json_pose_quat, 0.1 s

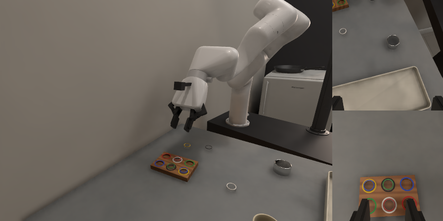R 588 -248 144, 66 17 -73, 27 -96 1, 40. L 466 199 220, -11 -66 -74, -99 12 4, 89. Camera 960 126 385, -60 -72 -35, -76 65 -5
{"right": {"position": [0.588, -0.248, 0.144], "rotation": [0.044, -0.922, -0.130, -0.362], "gripper": 0.040}, "left": {"position": [0.466, 0.199, 0.220], "rotation": [0.282, 0.625, -0.693, 0.223], "gripper": 0.089}}

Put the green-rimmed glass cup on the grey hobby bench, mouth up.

{"right": {"position": [0.618, -0.238, 0.117], "rotation": [0.031, -0.930, -0.088, -0.356]}, "left": {"rotation": [0.283, 0.624, -0.693, 0.223]}}
